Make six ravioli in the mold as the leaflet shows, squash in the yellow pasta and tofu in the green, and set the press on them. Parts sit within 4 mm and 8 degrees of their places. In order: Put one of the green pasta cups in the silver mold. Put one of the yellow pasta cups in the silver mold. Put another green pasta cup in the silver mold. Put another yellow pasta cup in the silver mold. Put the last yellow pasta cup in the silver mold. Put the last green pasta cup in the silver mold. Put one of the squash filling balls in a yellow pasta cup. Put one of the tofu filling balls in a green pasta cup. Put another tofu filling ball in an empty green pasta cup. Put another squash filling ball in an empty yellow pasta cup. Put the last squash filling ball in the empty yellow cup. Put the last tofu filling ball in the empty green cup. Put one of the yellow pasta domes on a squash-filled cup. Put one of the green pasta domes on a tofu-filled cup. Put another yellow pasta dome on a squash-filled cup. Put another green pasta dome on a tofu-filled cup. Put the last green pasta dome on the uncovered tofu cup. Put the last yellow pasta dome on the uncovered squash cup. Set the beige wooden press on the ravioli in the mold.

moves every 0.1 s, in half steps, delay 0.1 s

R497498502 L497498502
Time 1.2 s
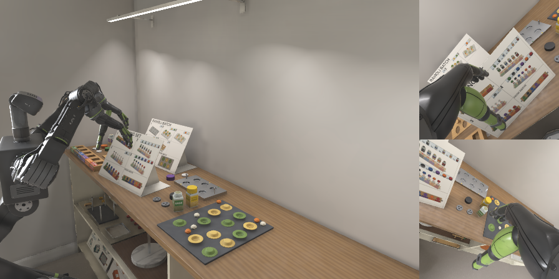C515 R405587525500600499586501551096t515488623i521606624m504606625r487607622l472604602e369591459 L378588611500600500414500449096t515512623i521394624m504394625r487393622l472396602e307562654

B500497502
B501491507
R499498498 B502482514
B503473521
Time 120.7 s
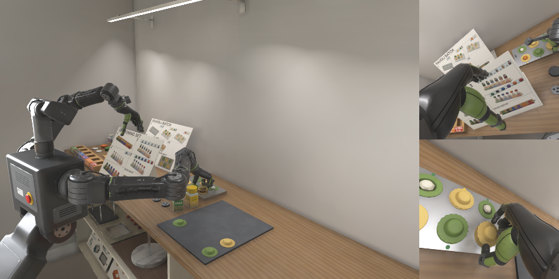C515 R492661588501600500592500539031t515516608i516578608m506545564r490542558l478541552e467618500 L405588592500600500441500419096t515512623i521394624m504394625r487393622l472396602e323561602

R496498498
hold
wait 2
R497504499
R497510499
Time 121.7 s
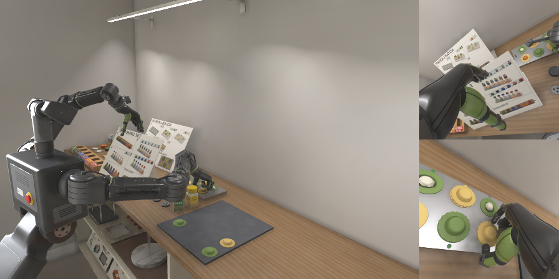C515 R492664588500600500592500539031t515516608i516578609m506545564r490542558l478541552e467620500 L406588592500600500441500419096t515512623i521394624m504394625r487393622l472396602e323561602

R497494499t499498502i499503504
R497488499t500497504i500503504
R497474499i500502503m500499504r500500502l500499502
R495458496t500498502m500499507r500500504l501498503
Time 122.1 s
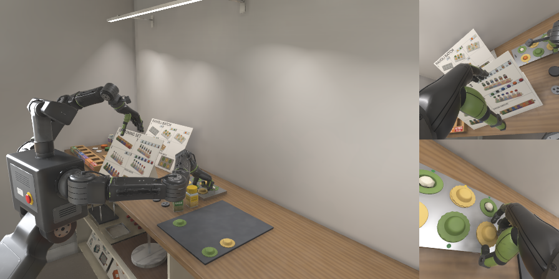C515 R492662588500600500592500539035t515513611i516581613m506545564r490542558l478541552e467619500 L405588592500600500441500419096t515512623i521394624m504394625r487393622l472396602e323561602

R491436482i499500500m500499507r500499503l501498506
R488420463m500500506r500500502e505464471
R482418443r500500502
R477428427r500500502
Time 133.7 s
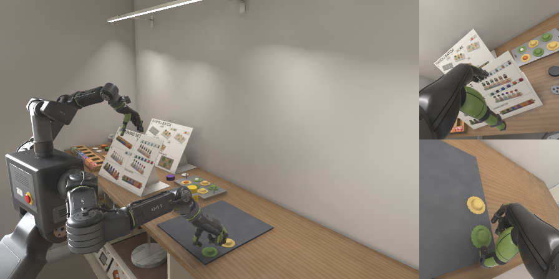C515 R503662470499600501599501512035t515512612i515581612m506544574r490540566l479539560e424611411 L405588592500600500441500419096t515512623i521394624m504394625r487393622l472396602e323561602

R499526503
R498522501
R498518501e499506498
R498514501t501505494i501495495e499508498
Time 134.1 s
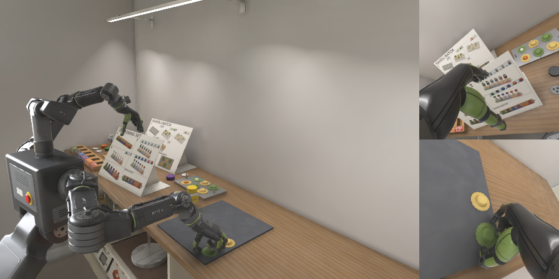C515 R503667470499600500599501512036t515512612i515581612m506544574r490540566l479539560e424612411 L405588592500600500441500419096t515512623i521394624m504394625r487393622l472396602e323561602

R498510501t501505495
R501512502
Rt499500500i500501500
R498506501t500502501i500497501m500500499r500500499l500500499
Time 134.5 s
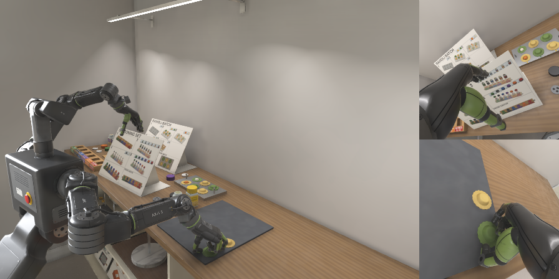C515 R503668470500600501599500512030t516516607i516579608m506544574r490540566l479539560e424612411 L405588592500600500441500419096t515512623i521394624m504394625r487393622l472396602e323561602

Rt500503500i501496500m500500497r500500497l501500497
Rt500504500
Rm500500497r500500497
Rm500500497r500500497l501500497
hold
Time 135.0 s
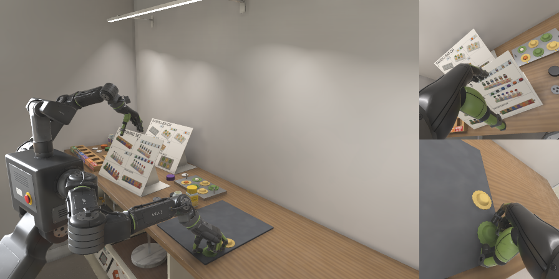C515 R503668470500600501599500512030t516516607i516579608m506544570r490540562l479539556e424612411 L405588592500600500441500419096t515512623i521394624m504394625r487393622l472396602e323561602

Rm500500497r500500497
Rm500500497r500501497l500501498
hold
Rm500500497
R498500501
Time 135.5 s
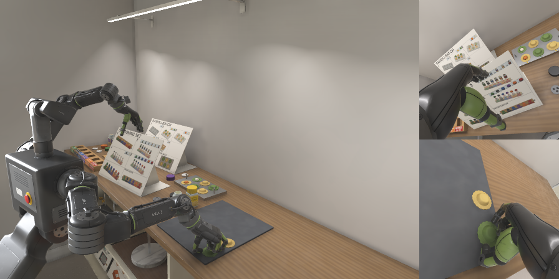C515 R503668470500600501599500512030t516516607i516579608m506544566r490541558l479540553e424612411 L405588592500600500441500419096t515512623i521394624m504394625r487393622l472396602e323561602

R498496501m500501498r499501499l500501499
R498488501
R498478501
R497464502500498500500
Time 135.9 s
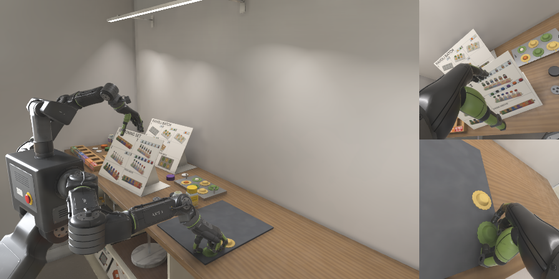C515 R503667470499600500599501512030t516516608i516578608m506545564r490542558l479541552e424612411 L406588592500600500441500419096t515512623i521394624m504394625r487393622l472396602e323561602

R495450508500496500500i500496499
R493434530500492500500
R492426558500488500500e536506519
R491436582500486500500t501504499
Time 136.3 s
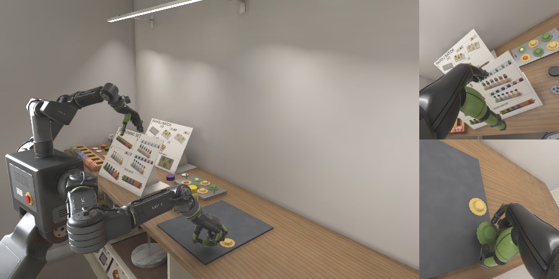C515 R502655474499600501599500516030t516516608i516578608m506545564r490542558l479541552e427612413 L405588592500600500441500419096t515512623i521394624m504394625r487393622l472396602e323561602

R489452597500486500500
R484464605498486501500
R484466608500486500500
R486470607500486500500
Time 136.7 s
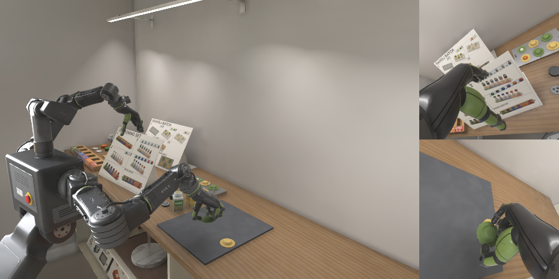C515 R499644498499600500596501528030t517516608i516578608m506545564r490542558l479541552e442612423 L405588592500600500441500419096t515512623i521394624m504394625r487393622l472396602e323561602

R486476607500486500500
R486482607500488500500
R485486610500486500500
R483490611500486500500
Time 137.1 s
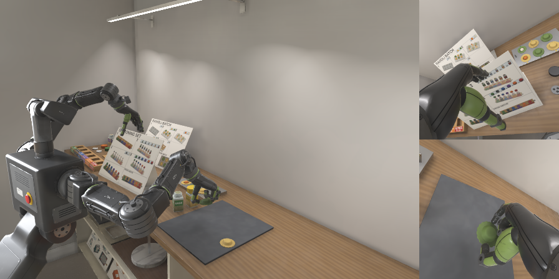C515 R497641518499600500593501536030t517516608i516578608m506545564r490542558l479541552e456614439 L405588592500600500441500419096t515512623i521394624m504394625r487393622l472396602e323561602

R484494608502486499500
R484496608502486499500e540500588 Le502498499
R484498608502486499500
R484496608502486499500
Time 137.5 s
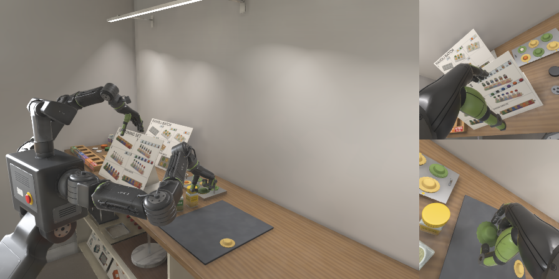C515 R493640545499600500588501547030t517516608i516578608m506545564r490542558l479541552e466615459 L406588592500600500441500419096t515512623i521394624m504394625r487393622l472396602e323561602

R484498608500488500500
R484496608500486500500
R484498608502486499500
R486500607502486499500
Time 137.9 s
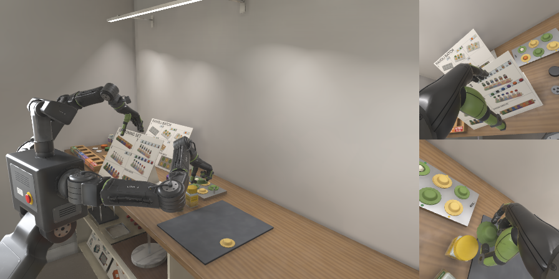C515 R490640568499600499583501556030t517516608i516578608m506545564r490542558l479541552e469615480 L406589592500600500441500419096t515512623i521394624m504394625r487393622l472396602e323561602

R484504608501486497500e497496595
R486508607501486497500e490496592
R484514605502486499500e485500591
R484520605502488499500e477504591 Le502502499
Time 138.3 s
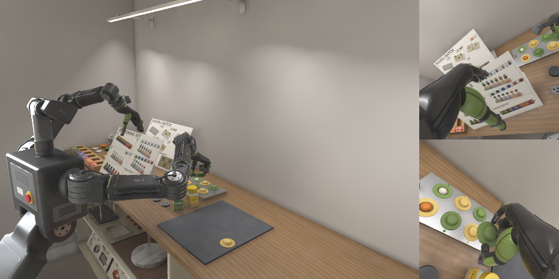C515 R487641589500600499577501564030t517516608i516578608m506545564r490542558l479541552e467615501 L405588592500600500441500419096t515512623i521394624m504394625r487393622l472396602e323561602

R484524605502488499500e472506594
R485528602502486499500e465506594
R487532601502486499500t499504499e457506592
R488542596502486499500
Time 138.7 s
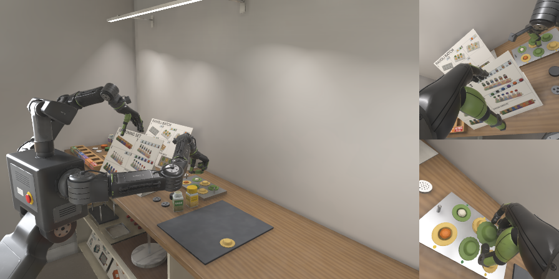C515 R484647611500600499571501571030t517516608i516578608m506545564r490542558l479541552e459615521 L405589592500600500441500419096t515512623i521394624m504394625r487393622l472396602e323561602

R488552584502486499500
R491554553502490499500
R496546524502492499500
R500526504
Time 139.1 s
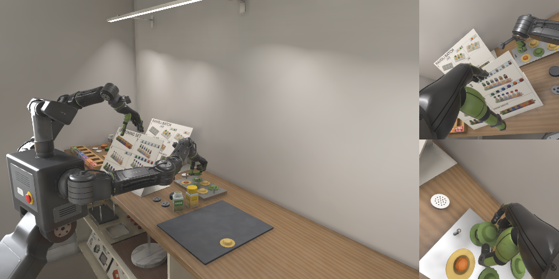C515 R482659627500600499563501577030t516516608i516578608m506545564r490542558l479541552e451619533 L405589592500600500441500419096t515512623i521394624m504394625r487393622l472396602e323561602

R499508498
hold
hold
R497498499
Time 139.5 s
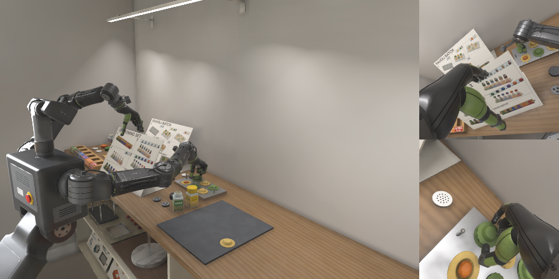C515 R483660627500600499563500578030t516516608i516578608m506545564r490542558l479541552e451620533 L405588592500600500441500419096t515512623i521394624m504394625r487393622l472396602e323561602

hold
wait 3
R495504496
R495512496502500499500
R496514498
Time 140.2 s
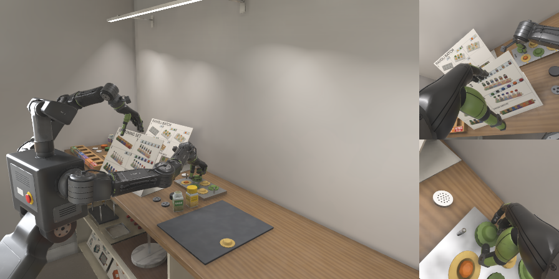C515 R482663627501600500563500578030t516516608i516578608m506545564r490542558l479541552e452621532 L405588592500600500441500419096t515512623i521394624m504394625r487393622l472396602e323561602

R499508498t500503499i500497499
Rt500501500i500499500
R496496498t500499502i500501502
R496494498t499497504i499503504
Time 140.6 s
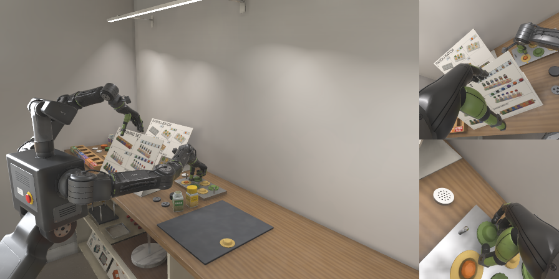C515 R482663627501600500563500578031t516516608i516578609m506545564r490542558l479541552e452622532 L405588592500600500441500419096t515512623i521394624m504394625r487393622l472396602e323561602

R498488497
R503476493i500501502
R511464481500502500500t500499501i500500501m500499504r500500502l500499502
R532468453500504500500m500499507l500499504
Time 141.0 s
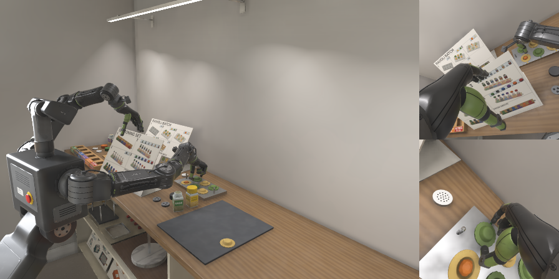C515 R483659625501600500563500577035t515513611i515581612m506544565r490542558l479541552e453620530 L405588592500600500441500419096t515512623i521394624m504394625r487393622l472396602e323561602

R551478424500506500500t500499500i500501500m500499507r500499506l500499503e543496437
R563488409500508500500m500500506l501498503e545500421
R564494407500508500500r500499505l501499503e539502420
R560498404500506500500r500500502e535504421
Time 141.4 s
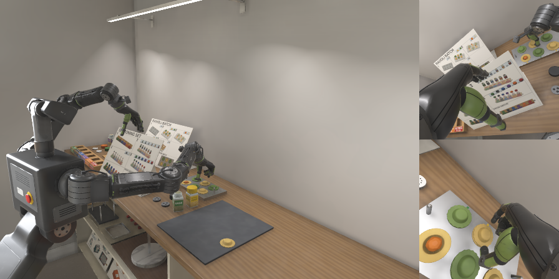C515 R496656608501600500567499574035t515512612i515582612m506544573r490540564l479538557e462620514 L406588592500600500441500419096t515512623i521394624m504394625r487393622l472396602e323561602

R557498404500506500500m500500501r500500502
R551498403500508500500l500500501
R548496400500508500500l500500501
R545496397498506501500
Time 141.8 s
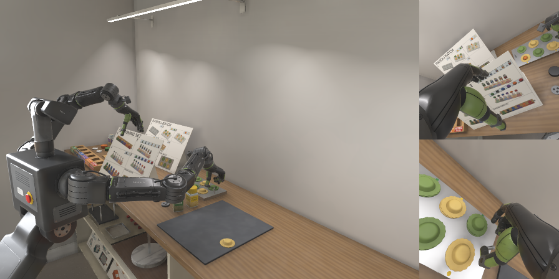C515 R508657587501600501571499570036t515512611i515582612m506544574r490540566l478539559e468621496 L405588592500600500441500419096t515512623i521394624m504394625r487393622l472396602e323561602

R542496395498506501500
R536498393500508500500
R532498391500508500500
R526496393500506500500e494490413
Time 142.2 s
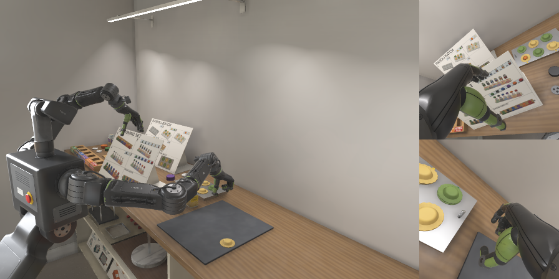C515 R517657564500600501575499566036t515512611i515582612m506544574r490540566l478539559e469622477 L406588592500600500441500419096t515512623i521394624m504394625r487393622l472396602e323561602

R522496391500506500500e489486412
R517496389500508500500
R511496388498508501500
R507496386498506501500
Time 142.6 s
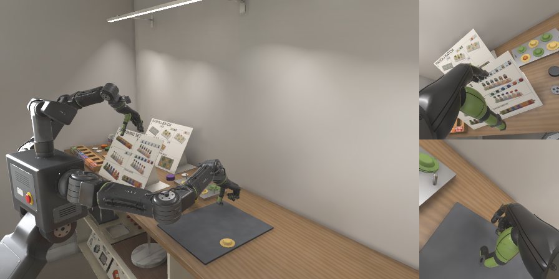C515 R522657540500600500579500562036t515512611i515582612m506544574r490540566l478539559e465619457 L405588592500600500441500419096t515512623i521394624m504394625r487393622l472396602e323561602

R503496386500506500500
R498496387500508500500
R494496387500508500500
R490496388500506500500
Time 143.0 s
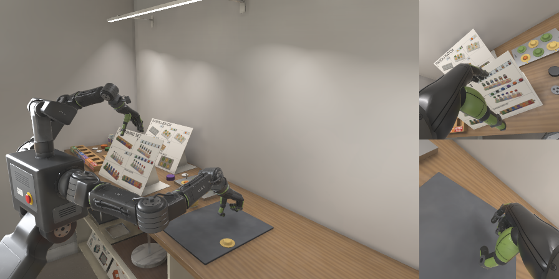C515 R523657515500600501582499558036t515512611i515582612m506544574r490540566l478539559e456615439 L405588592500600500441500419096t515512623i521394624m504394625r487393622l472396602e323561602

R485498388498506501500
R483500389498508501500
R482500395500508500500e440480441
R485508417
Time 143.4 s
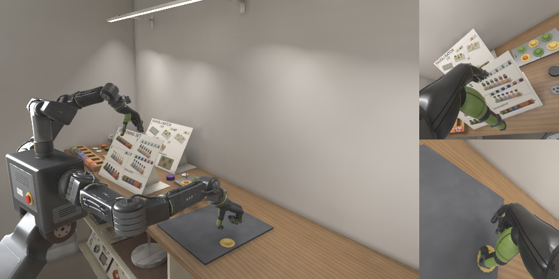C515 R519658489500600501585499552036t515512611i515582612m506544574r490540566l478539559e443609424 L405588592500600500441500419096t515512623i521394624m504394625r487393622l472396602e323561602

R491512446500504500500
R495510474
hold
R498498501
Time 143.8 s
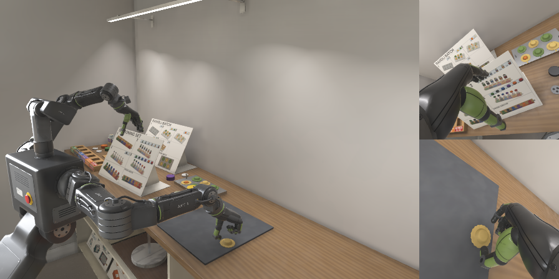C515 R519660483500600501586499551036t515512611i515582612m506544574r490540566l478539559e439608421 L405588592500600500441500419096t515512623i521394624m504394625r487393622l472396602e322561602

hold
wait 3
R499496503
hold
R498498501
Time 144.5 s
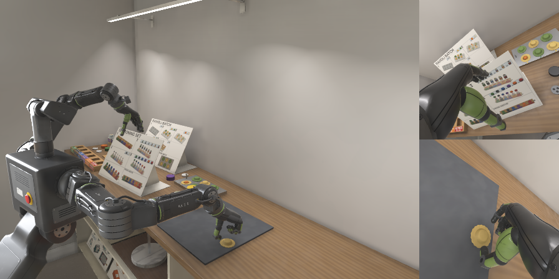C515 R519660484500600501586500551036t515512611i515582612m506544574r490540566l478539559e439608421 L405588592500600500441500419096t515512623i521394624m504394625r487393622l472396602e323561602

hold
hold
R498512501
R498528501501498502500
R498530501
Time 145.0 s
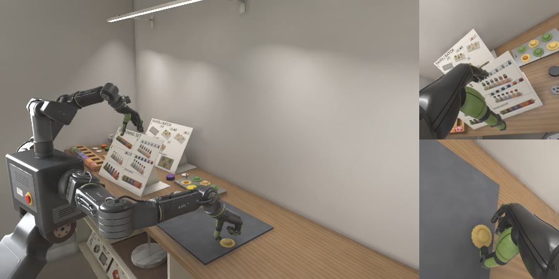C515 R519664484499600501585500552036t515512611i515582612m506544574r490540566l478539559e440608421 L405588592500600500441500419096t515512623i521394624m504394625r487393622l472396602e323561602

R498524501500500500500
R498518501
R498512501t501505495i501495495
R497510499
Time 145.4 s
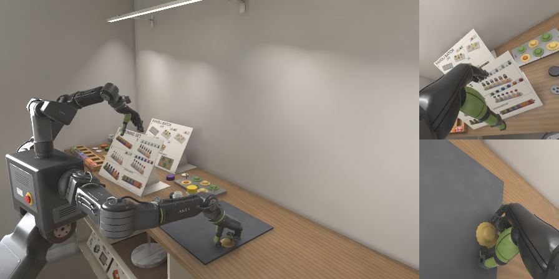C515 R519668484499600501586500552031t515515609i516579610m506544574r490540566l478539559e440608422 L405588592500600500441500419096t515512623i521394624m504394625r487393622l472396602e323561602

R498510501i501495496
R498506501t500501500i499500500
Rt500502500i500497500m500500499r500500499
Rt500503500i500496500m500500497r500500497l501501498
hold
